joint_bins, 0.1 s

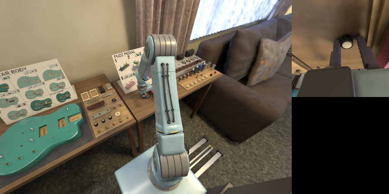R joints 26 39 9 110 -21 38 -19, 520 -156 817, -1 0 -100, 1 -100 0, 32. Torso joints 461. Camera 7 142 1449, 58 -37 -73, -54 -84 0

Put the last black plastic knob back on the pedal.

128 128 128 128 128 128 128 56 128
